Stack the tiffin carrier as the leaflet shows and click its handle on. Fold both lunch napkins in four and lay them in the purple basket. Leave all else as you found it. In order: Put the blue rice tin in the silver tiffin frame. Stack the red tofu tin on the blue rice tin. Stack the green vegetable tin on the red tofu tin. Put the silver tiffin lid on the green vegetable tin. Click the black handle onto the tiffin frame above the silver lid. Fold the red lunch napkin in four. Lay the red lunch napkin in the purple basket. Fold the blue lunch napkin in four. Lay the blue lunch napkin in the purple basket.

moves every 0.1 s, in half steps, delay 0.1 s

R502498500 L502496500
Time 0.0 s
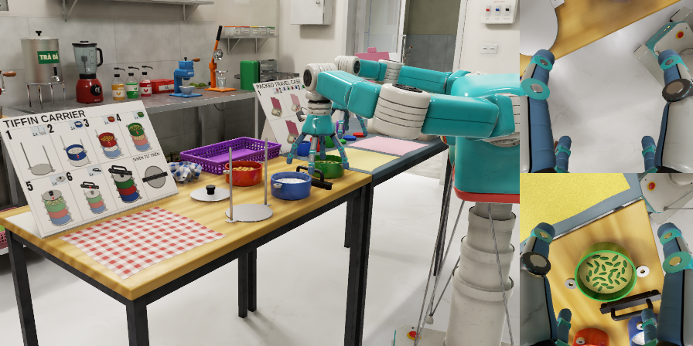C517 R571581642500600499468499405126t500427623i572500623m500572623r428500623e619537696 L537579542500600500531500595126t500573623i573500623m500427623r427500623e569536478

R503496495500506500500 L508494498
R506496490500514500500 L517488496
R511494485500522500500 L523484494
R512494481500530500500 L527482493
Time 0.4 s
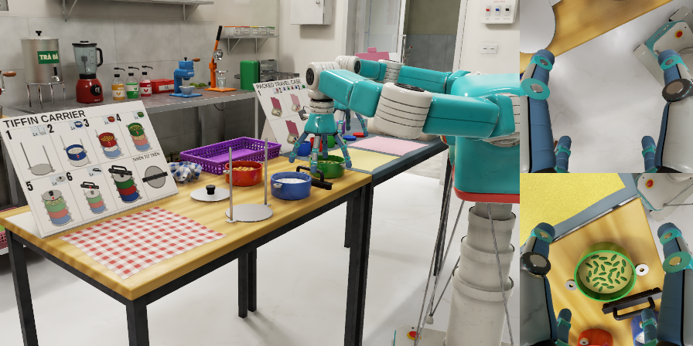C517 R571581641500600499462499408126t500427623i572500623m500572623r428500623e619537696 L539578542500600500531500595126t500573623i573500623m500427623r427500623e569536477

R513494476500534500500 L531478492
R513494476500536500500 L537474491
R513494478500536502500 L543474489
R513494478500534502500 L545474489
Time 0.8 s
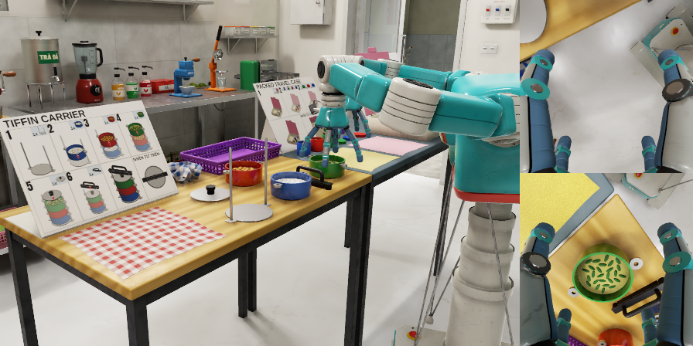C517 R574580636500600499439499421126t500427623i572500623m500572623r428500623e618536694 L546574540500600500531500595126t500573623i573500623m500427623r427500623e571533474

R513494476500534500500 L543472489
R513496476500536498500 L543472489
R513496478500536500500 L543472489
R513494478500536500500 L543472489
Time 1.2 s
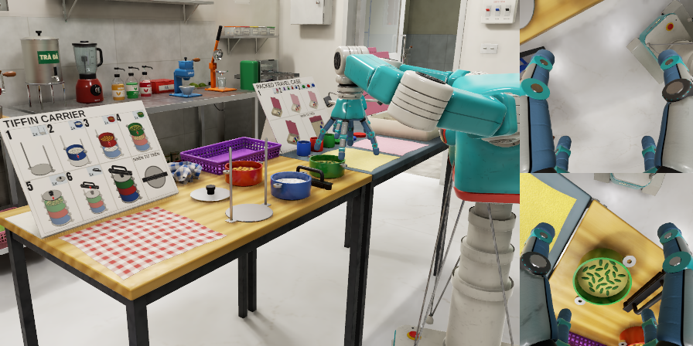C517 R576580632500600499420500440126t500427623i572500623m500572623r428500623e616535692 L556569538500600500531500595126t500573623i573500623m500427623r427500623e575530470

R513494476500536500500 L543472489
R513494476502534500500 L541474490
R513494478502534500500e495486487 L535476491
R513494478500534500500 L529480491
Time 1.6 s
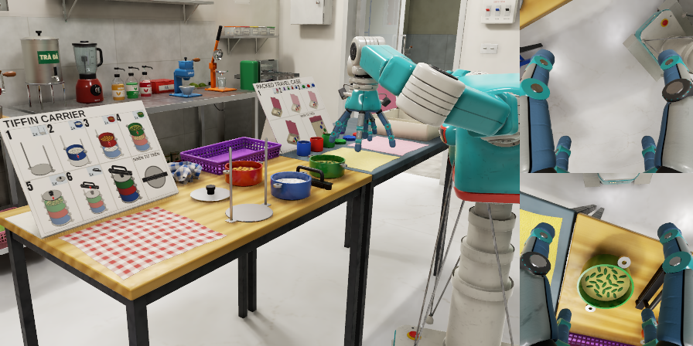C517 R579579627500600500407500463126t500427623i572500623m500572623r428500623e615534689 L564563536500600500531500595126t500573623i573500623m500427623r427500623e578527467

R510494481500530500500 L525484494
R508496484500524500500 L521486495
R506496490500514500500 L516488496
hold
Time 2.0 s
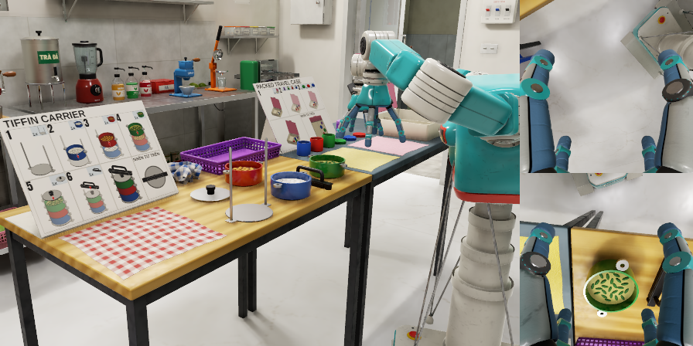C517 R581579623500600500402500483126t500427623i572500623m500572623r428500623e614532687 L569560535500600500531500595126t500573623i573500623m500427623r427500623e580525466

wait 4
R502496500 L502496500
hold
hold
R502496500 L502496500
R502490500500502502500e500500500 L504492499e501494498
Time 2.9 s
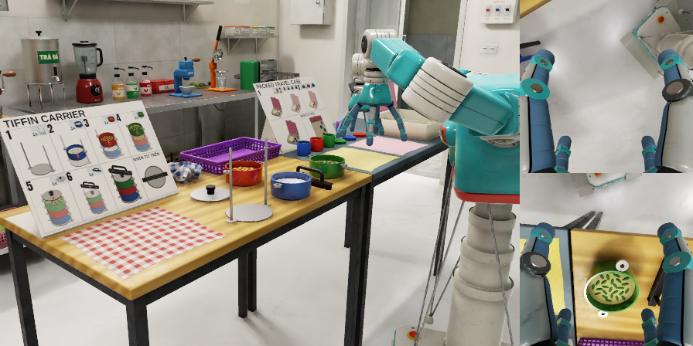C517 R581578623501600500401501483126t500427623i572500623m500572623r428500623e614532687 L570560534500600500531500595126t500573623i573500623m500427623r427500623e580525466

R502478500e500496500 L504478499e498492499
R504464499e500488498 L504464499502500501500e493490504
R502452500e501478496 L502452500e491484504
R501444498e501468496 L502444500e490476509
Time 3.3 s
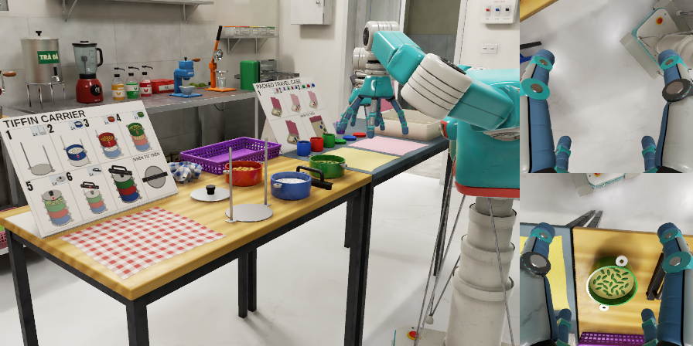C517 R581572623500600500401500484126t500427623i572500623m500572623r428500623e614530687 L570554534500600501531500595126t500573623i573500623m500427623r427500623e580523466

R502446500e501466496 L502444500e492472510
R502454500e501472498 L502454500e494474508
R502458500e501474498 L500458500e495474505
R500458500e501472498 L500458500e495472505
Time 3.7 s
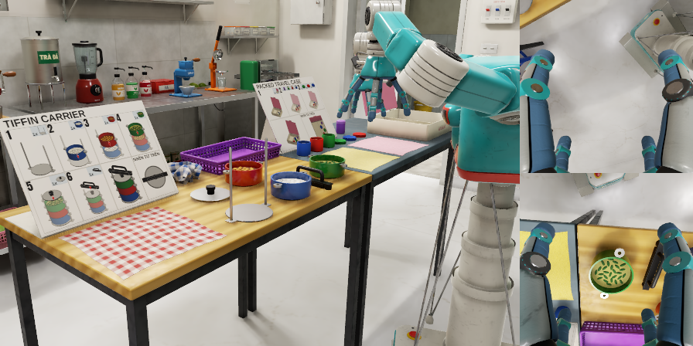C517 R581562623500600500401500484126t500427623i572500623m500572623r428500623e614523685 L570543534500600500531500595126t500573623i573500623m500427623r427500623e578518467

R502458500e501472498 L502456500e495472505
R502462500e501474498 L502464500e495476505
R502476500e501486498 L502478500e497486503
Re500502498 Le497500503
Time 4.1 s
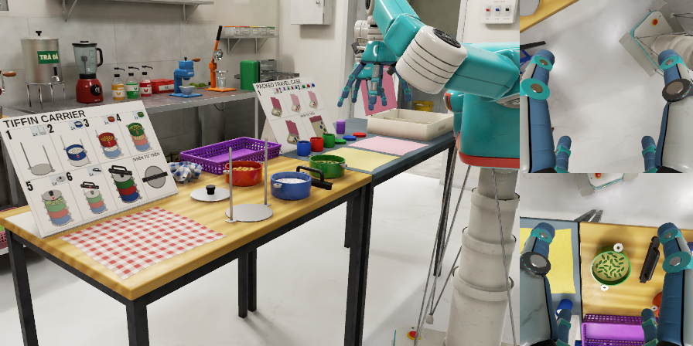C517 R581554623500600500401500484126t500427623i572500623m500572623r428500623e614517685 L570535535499600500531500595126t500573623i573500623m500427623r427500623e577512468

hold
L500496500
hold
hold
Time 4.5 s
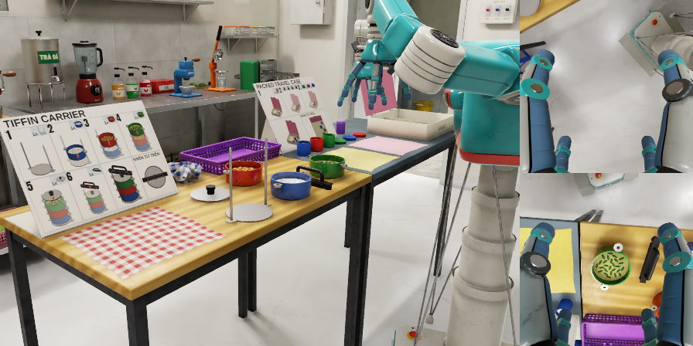C517 R581554623500600500401500484126t500427623i572500623m500572623r428500623e614518685 L570535535500600500531500595126t500573623i573500623m500427623r427500623e577512469

B500500501
B500500506
B500500515
B500500526
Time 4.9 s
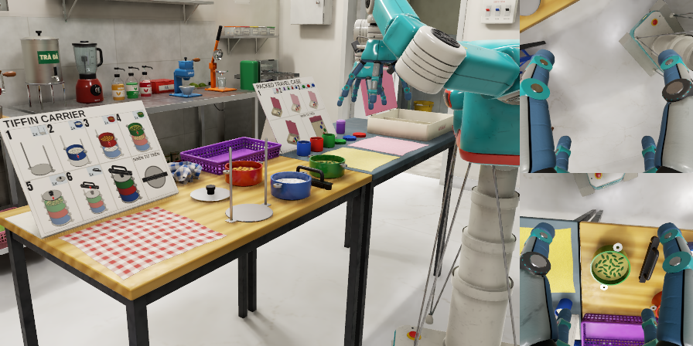C517 R580554622500600500401500483126t500427623i572500623m500572623r428500623e614517684 L570535534500600500531500595126t500573623i573500623m500427623r427500623e577512468

R503496497500498500500 L505496497 B500501534
B500502541
R498498499 B500504548
L500498498500498498500 B500505555
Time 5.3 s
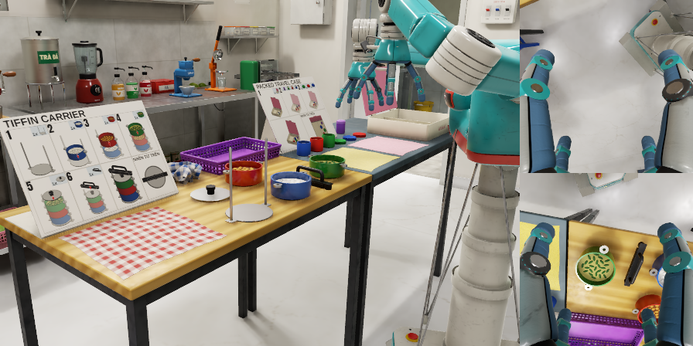C517 R577553613500600500404500472126t500427623i572500623m500572623r428500623e604517680 L576535524499600500520500598126t500573623i573500623m500427623r427500623e588512461

B500507561
L502498500500500500500 B500509566
R501498498 L500498500 B500511570
B501513575
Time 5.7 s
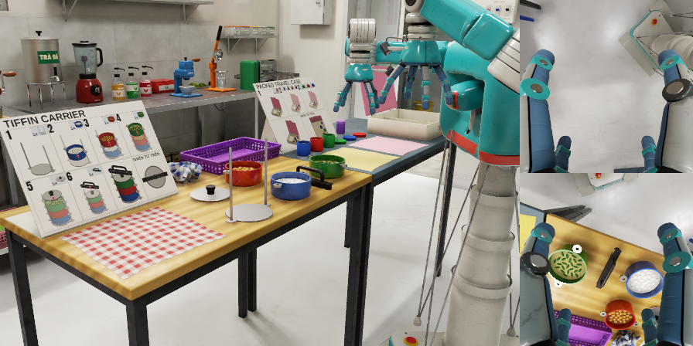C517 R572553597500600500411500454126t500427623i572500623m500572623r428500623e587517668 L588535509500600500501500600126t500573623i573500623m500427623r427500623e611512450

B502516578
B502518577
B502521573
B502524572
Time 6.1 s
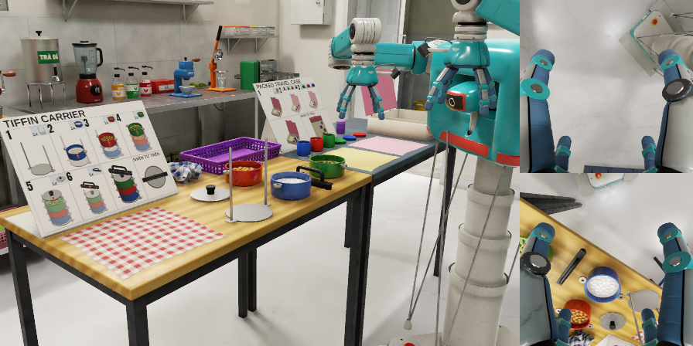C517 R570553573500600500425500434126t500427623i572500623m500572623r428500623e567517646 L607535493500600500476500597126t500573623i573500623m500427623r427500623e643512441

L502498500 B502527570
B501529565
B500532562
B500535558
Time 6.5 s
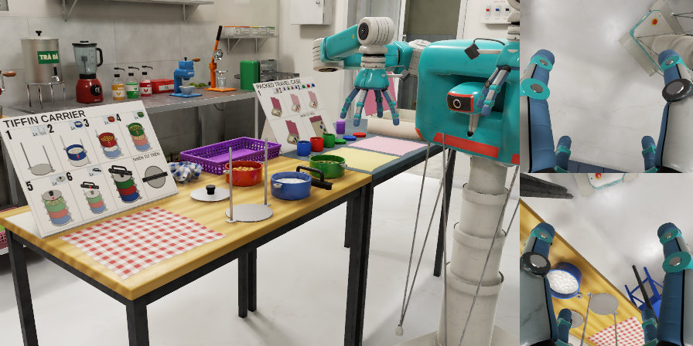C517 R572553551500600500443500418126t500427623i572500623m500572623r428500623e552517621 L627535482500600500454500589126t500573623i573500623m500427623r427500623e676512441

L500498498 B500537556
B500540546
B499542535
B499544527
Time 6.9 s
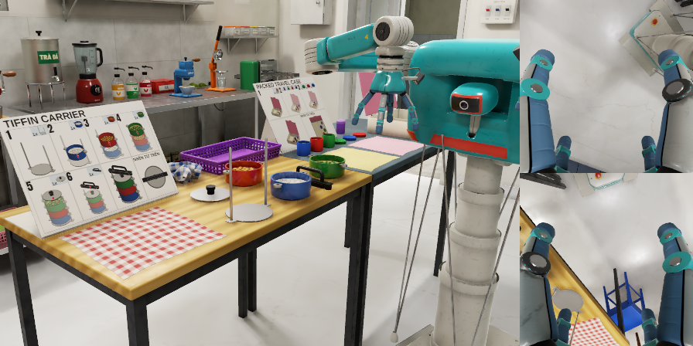C517 R577553533500600500461500408126t500427623i572500623m500572623r428500623e544517597 L646535476500600500437500577126t500573623i573500623m500427623r427500623e703512446

B498546524
B497547516
L499498502 B496549510
B496549510
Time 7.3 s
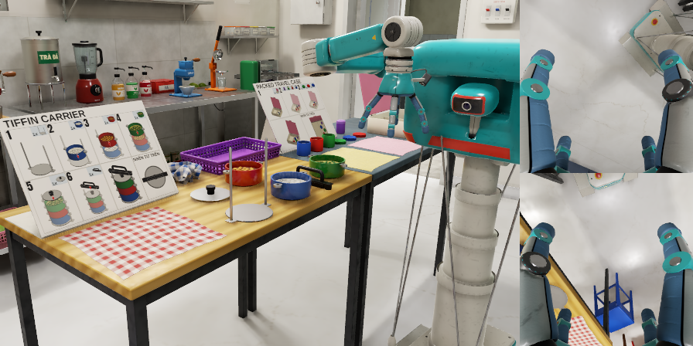C517 R579554526500600500468500405126t500427623i572500623m500572623r428500623e541517585 L652535474500600500431500572126t500573623i573500623m500427623r427500623e713512450

hold
B501550499
R499498502 B509550498
B518550487
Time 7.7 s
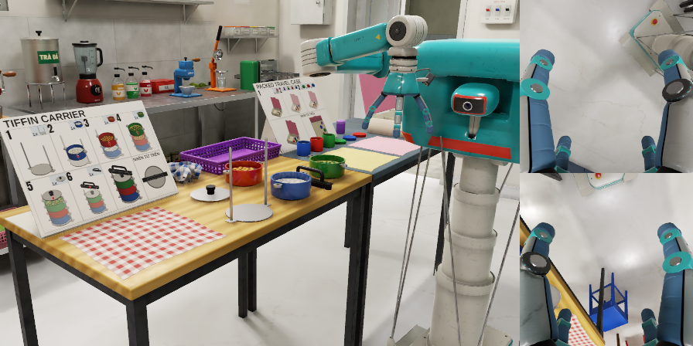C517 R581553522500600500472500404126t500427623i572500623m500572623r428500623e540517579 L656535474500600500428500569126t500573623i573500623m500427623r427500623e717512451

L495500495 B526550481
B534549479
L500496502 B542548478
B549547478
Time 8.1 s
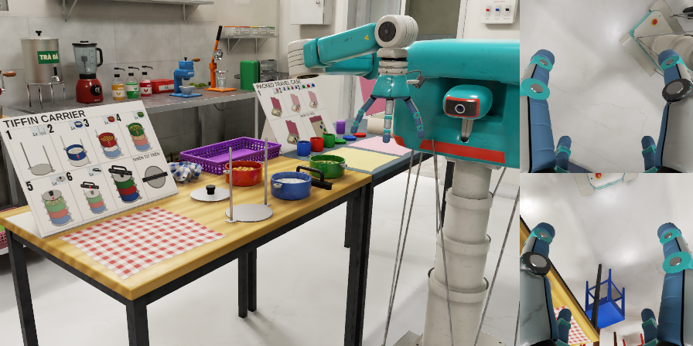C517 R571553510500600500473500404126t500427623i572500623m500572623r428500623e531517568 L646535463500600500427500568126t500573623i573500623m500427623r427500623e710512443

B554546478
R498498500 B559545478
B563544478
B566543478
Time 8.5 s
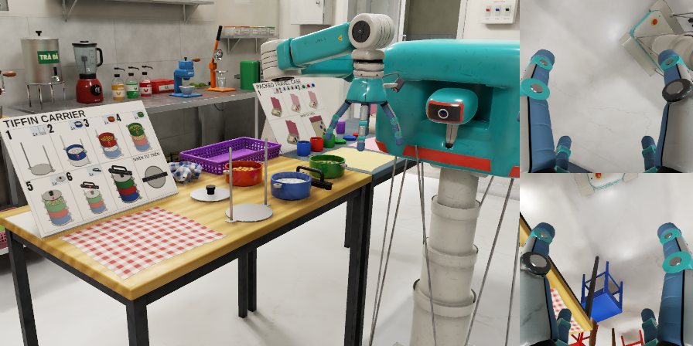C517 R553553491500600500473500404126t500427623i572500623m500572623r428500623e514517550 L628535444500600500427500568126t500573623i573500623m500427623r427500623e693512425

B567542478
B566541478
R502498501500502500500 B564540478
B562539478
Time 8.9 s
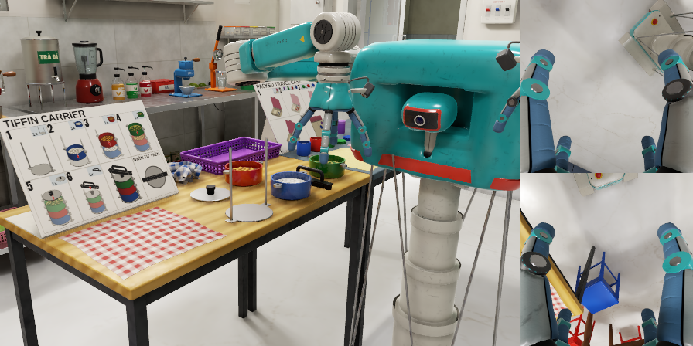C517 R532554469500600500473500404126t500427623i572500623m500572623r428500623e493517528 L607535422500600500427500568126t500573623i573500623m500427623r427500623e673512403

B558538477
B553537477
B547536477
B540535477
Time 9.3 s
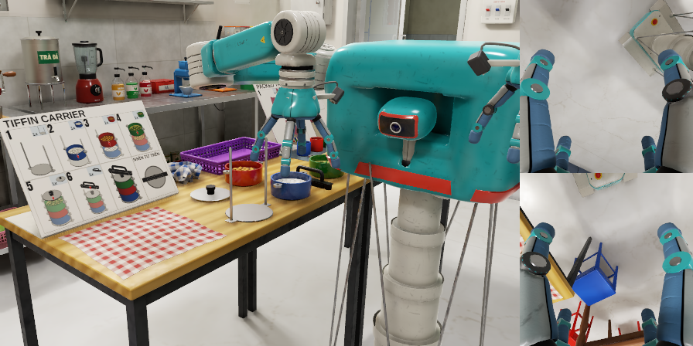C517 R515554450500600500473500404126t500427623i572500623m500572623r428500623e475517509 L590535403500600500427500568126t500573623i573500623m500427623r427500623e655512384

B532535477
B524534477
B515534477
B506534477
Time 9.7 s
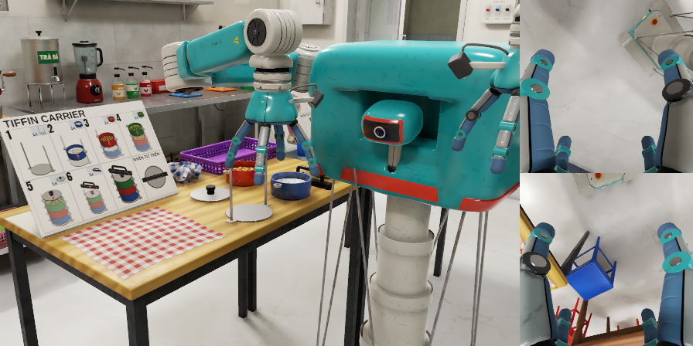C517 R505554440500600500473500404126t500427623i572500623m500572623r428500623e464517497 L581535393500600500427500568126t500573623i573500623m500427623r427500623e644512373

hold
hold
L500498502
hold
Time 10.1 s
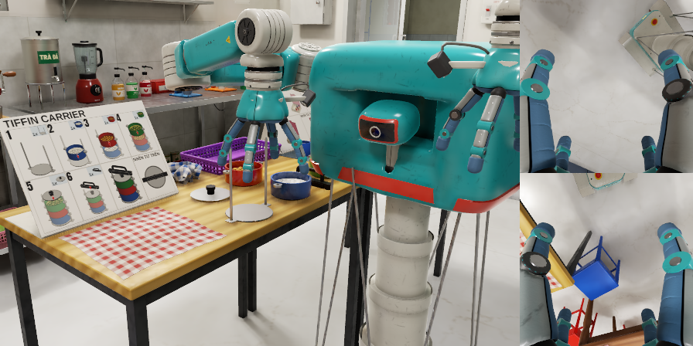C517 R502554443500600500468500405126t500427623i572500623m500572623r428500623e463517501 L575535393500600500430500571126t500573623i573500623m500427623r427500623e637512368

hold
hold
hold
hold
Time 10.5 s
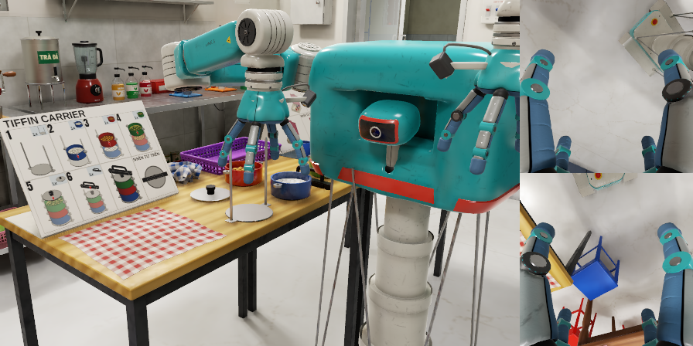C517 R503554442500600500469500405126t500427623i572500623m500572623r428500623e463517500 L576535392500600500429500571126t500573623i573500623m500427623r427500623e638512369

R500496502
R500498500 B500500500
B500500497
B498500493
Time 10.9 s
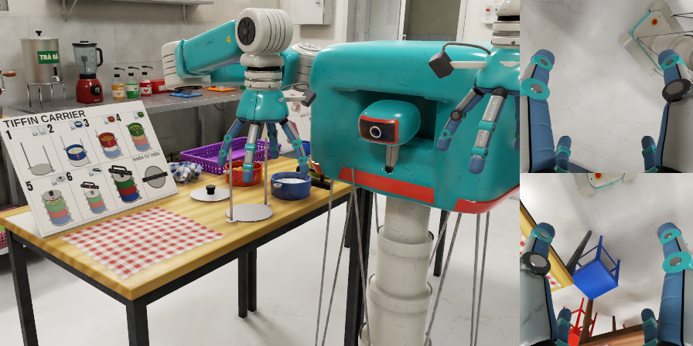C517 R502553442500600500468500405126t500427623i572500623m500572623r428500623e463517501 L575535392500600500430500571126t500573623i573500623m500427623r427500623e637512368

B497500485
B498500473
R499498502 L499498502 B499499463
B499498455
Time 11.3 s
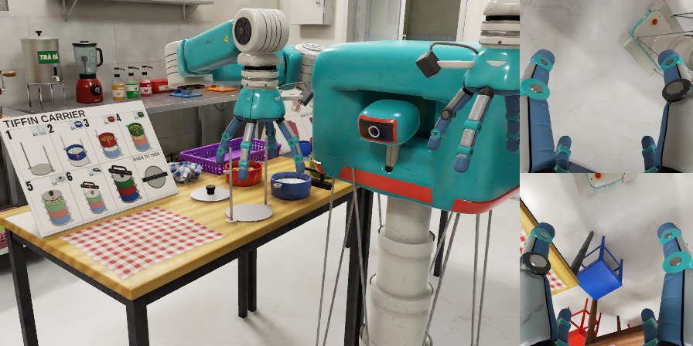C517 R500553447500600500464500407126t500427623i572500623m500572623r428500623e463517505 L571535393500600500433500575126t500573623i573500623m500427623r427500623e632512366

B499497448
B500495444
R500498502 B501493440
L498498500 B501492434
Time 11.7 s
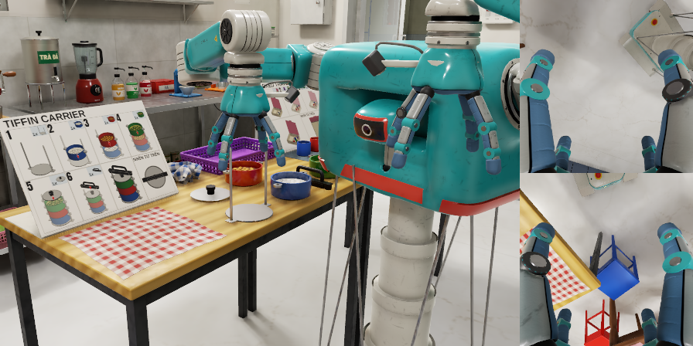C517 R494553459500600500450500413126t500427623i572500623m500572623r428500623e466517522 L555535395500600500446500584126t500573623i573500623m500427623r427500623e613512359

L498498500 B500490429
R500496502 B500487427
L500498500 B501485424
B502482421
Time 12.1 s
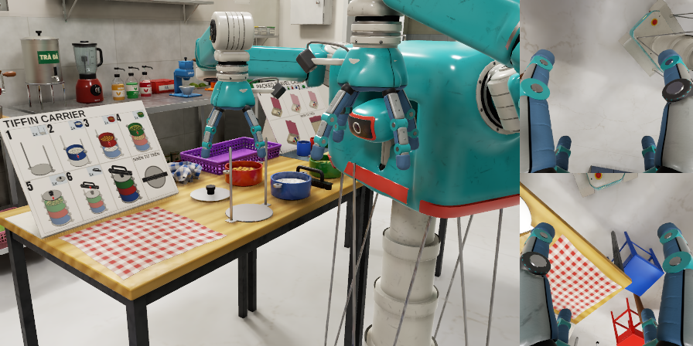C517 R488553478500600500432500426126t500427623i572500623m500572623r428500623e474518544 L533535402500600500465500594126t500573623i573500623m500427623r427500623e583512355

B503480420
B503478422
B503475428
B503472430
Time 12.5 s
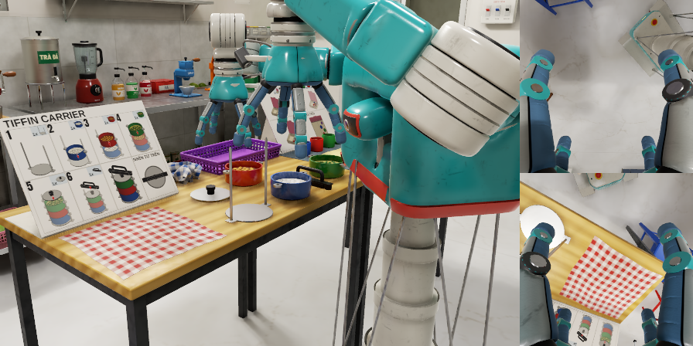C517 R485553501500600500416500446126t500427623i572500623m500572623r428500623e488517569 L509535416500600500490500600126t500573623i573500623m500427623r427500623e546512358

B502469432
L500498502 B502467436
R502498500 B502464437
B502462445
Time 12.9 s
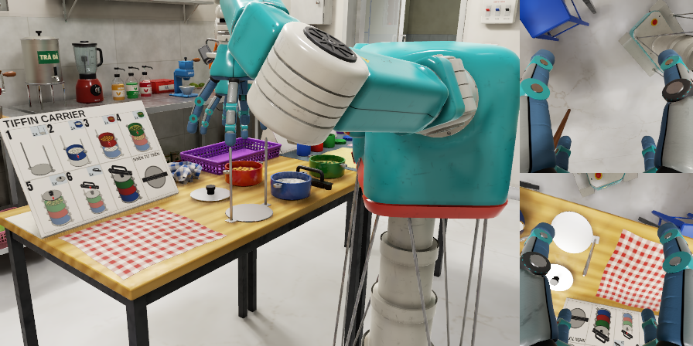C517 R487553523500600500405500468126t500427623i572500623m500572623r428500623e506518587 L490535434500600500514500599126t500573623i573500623m500427623r427500623e512512368

B501460456
B500457464
B500455467
R500498500 B499453470
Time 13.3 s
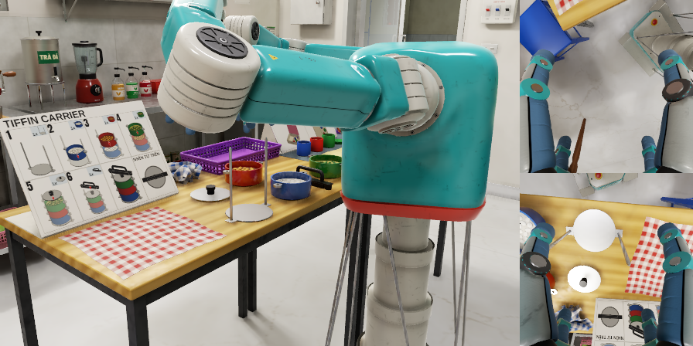C517 R490553538500600500401500485126t500427623i572500623m500572623r428500623e522518599 L479535450500600500531500595126t500573623i573500623m500427623r427500623e487512383

B499452479
B498451483
L505496497 B498449490
B497448496
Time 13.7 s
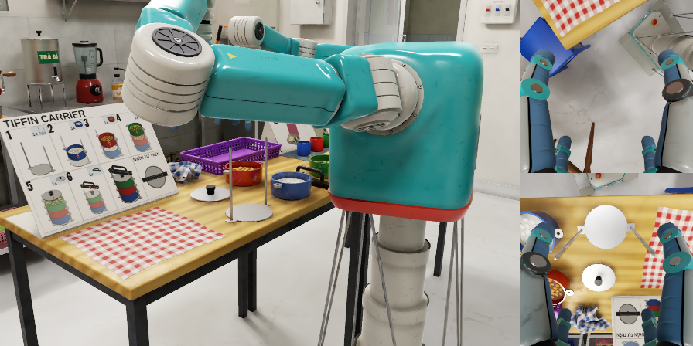C517 R493554545500600500400500493126t500427623i572500623m500572623r428500623e532518604 L473535459500600500539500592126t500573623i573500623m500427623r427500623e474512393

hold
hold
L504496499
hold
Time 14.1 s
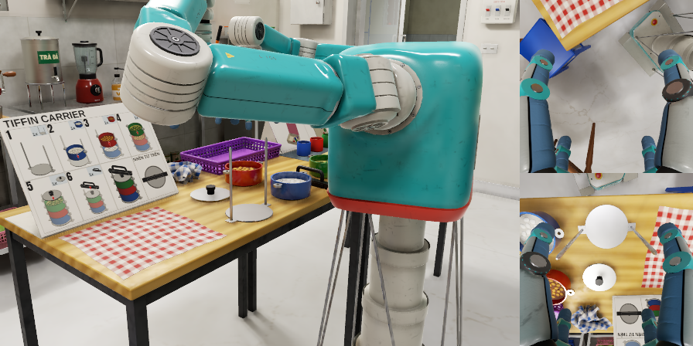C517 R493553546500600500400500494126t500427623i572500623m500572623r428500623e532517604 L473535459500600500540500592126t500573623i573500623m500427623r427500623e473512393

hold
hold
R518512516500498500500e518488524 B500500500
R534530537500496500500e536496547
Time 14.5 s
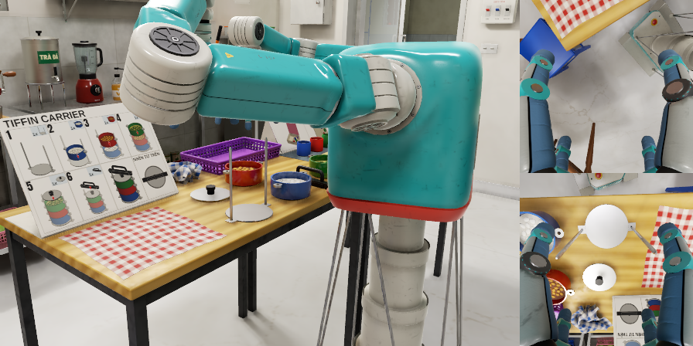C517 R493554546500600500400500493126t500427623i572500623m500572623r428500623e532518604 L473535459500600500540500592126t500573623i573500623m500427623r427500623e473512393

R543544557500496500500e550516562
R559554572500496500500 L500498508500502500500
R570554573500496500500
R564554569500494500500
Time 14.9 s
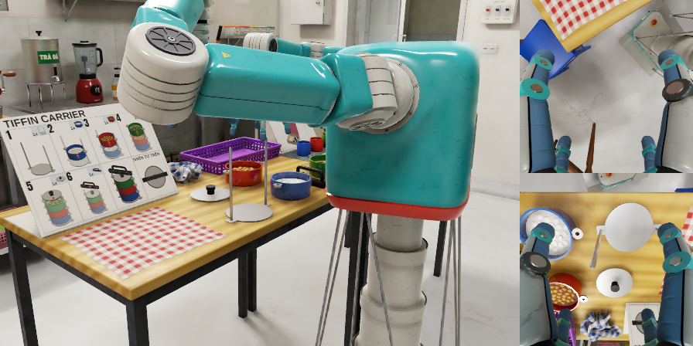C517 R503565559500600500400500490126t500427623i572500623m500572623r428500623e542520617 L472535460500600500541500591126t500573623i573500623m500427623r427500623e472512393

R556556567500492500500 L501498496500498500500
R556558569500492498500
R560556568500492498500
R557554564500494500500 L503498497
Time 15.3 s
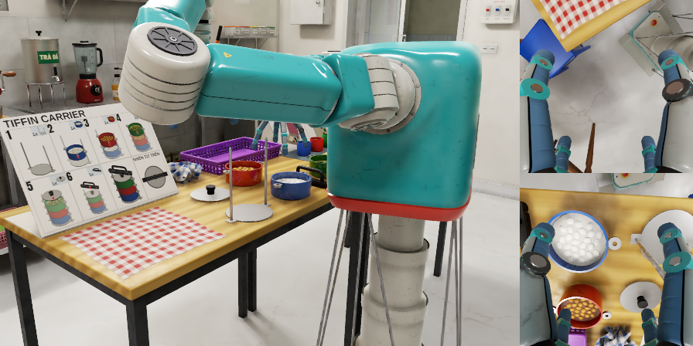C517 R516578575500600500401500485126t500427623i572500623m500572623r428500623e560526629 L473535460500600500540500592126t500573623i573500623m500427623r427500623e473512393

R540550546500496500500
R523544525e535528508 L501498498
R509526510502498500500
hold
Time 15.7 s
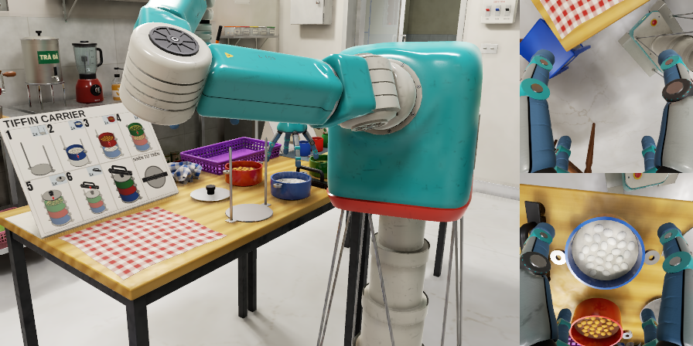C517 R524588583500600500402500482126t500427623i572500623m500572623r428500623e575531634 L473535459500600500540500592126t500573623i573500623m500427623r427500623e473512393

hold
hold
R500522500
R500548502500502500500
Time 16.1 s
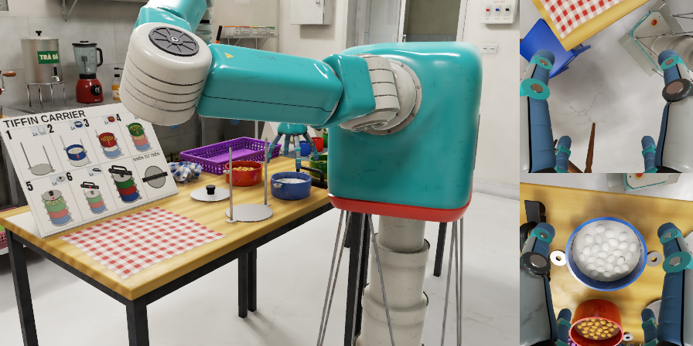C517 R523589583500600500402500482126t500427623i572500623m500572623r428500623e575532634 L473535459500600500540500592126t500573623i573500623m500427623r427500623e473512393

R502558501
R502556501
R500550500
R500540500
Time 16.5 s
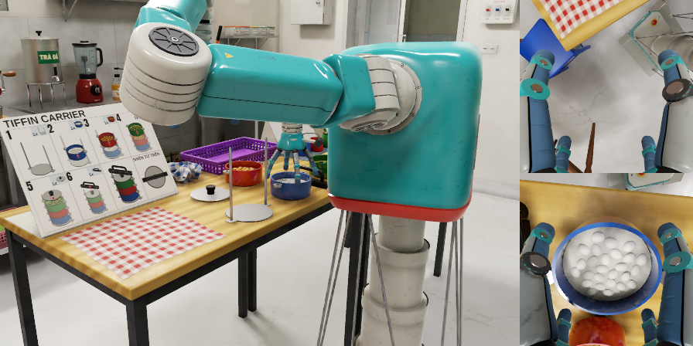C517 R524602584500600500402500483126t500427623i572500623m500572623r428500623e575538633 L473535459500600500540500592126t500573623i573500623m500427623r427500623e473512393

R502522500
hold
hold
hold
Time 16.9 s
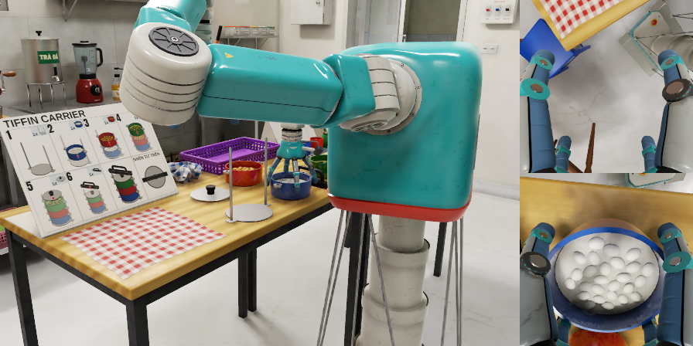C517 R524606584500600500402500483126t500427623i572500623m500572623r428500623e576541633 L473535459500600500540500592126t500573623i573500623m500427623r427500623e473512393

Rt500508500i492500500m500492500r508500500
Rt500512500i488500500m500488500r512500500
Rt500511500i489500500m500489500r511500500
Ri501500500m500502500r499500500
Rt500515503i474500503m500473503r526500503
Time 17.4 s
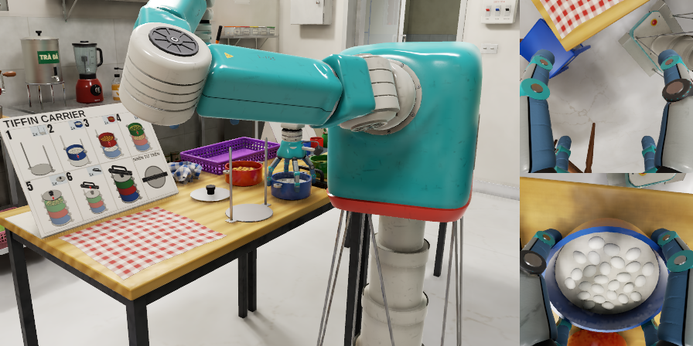C517 R524606584500600500402500483117t500435623i565500623m500566623r434500623e576541633 L473535459500600500540500592126t500573623i573500623m500427623r427500623e473512393

Rt500533502i446500496m500445496r554500496
Rt500547495i429500481m500426481r571500481
hold
Rt500546494r571500480
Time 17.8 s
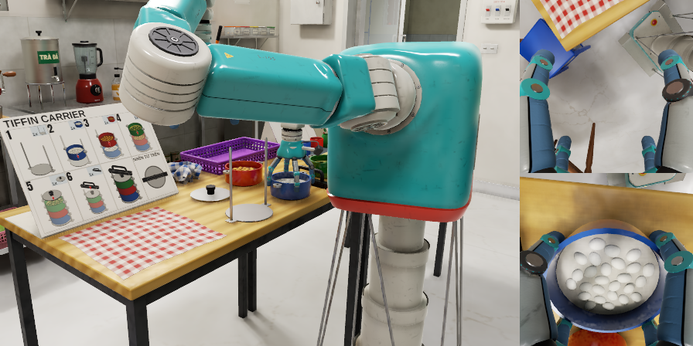C517 R524606584500600500402500483114t500438624i563500624m500566623r436500624e576541633 L473535459500600500540500592126t500573623i573500623m500427623r427500623e473512393

Ri432501480m500427480r571501480
Ri432501480r571501480
hold
R501484498
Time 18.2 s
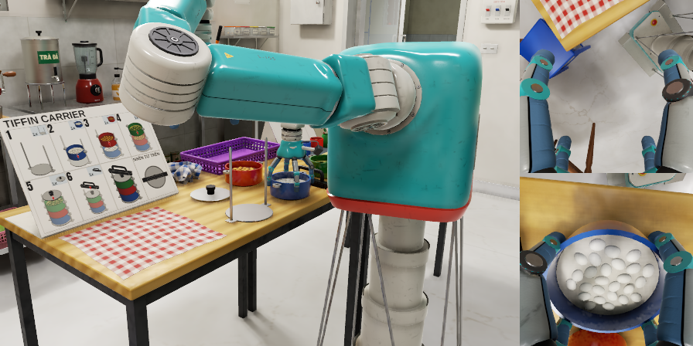C517 R523606584500600500402500483113t500439624i562500624m500566623r436500624e576541633 L473535459500600500540500592126t500573623i573500623m500427623r427500623e473512393

R501458498i432501481r571501481
R497428497500502502500i432502480m499428481r571502481
R494404493i432502480m499428481r571502481
R493390489500502500500i432502480m499428481r571502481
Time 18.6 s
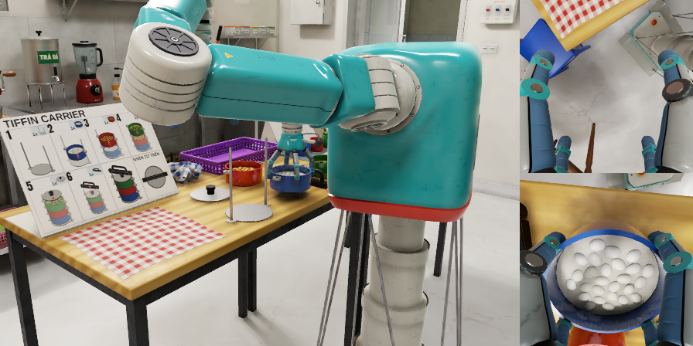C517 R523598583500600500401500483113t500439624i562500624m500566623r436500624e575537633 L473535459500600500540500592126t500573623i573500623m500427623r427500623e473512393

R493388489i433502480m499428481r571502481
R493390489500502500500i433502480m499428481r571502481
R493390489i433502481m499428481r571502481e480438495
R488392484500502500500i433503481m499428481r571503481
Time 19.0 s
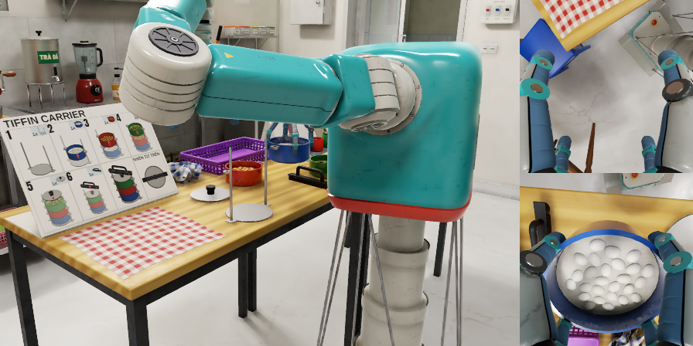C517 R522575581500600500401500484114t500439624i562500624m500566623r435500624e572526634 L473535459500600500540500592126t500573623i573500623m500427623r427500623e473512393

R479398474i433503481m499428481r571503481
R468418454500502500500i433503481m498428481r571503481
R451446434i433503481m498428481r571503481e419464456
R439472420500502500500i433503481m498428481r571503481e412466445
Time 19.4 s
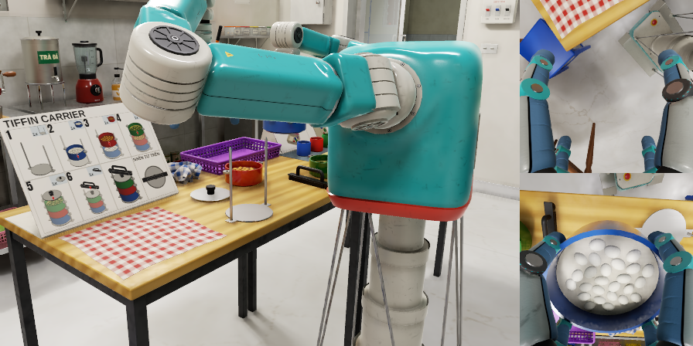C517 R517554575500600500401500486114t500439624i562500624m500566623r435500624e563515630 L473535459500600500540500592126t500573623i573500623m500427623r427500623e473512393

R436488415i433504481m498428481r571503481e412476437
R436494415500502502500i433504481m498428481r571504481e415490430
R438496416i433504481m498427481r571504481
R447502427i433504481m498427481r571504481
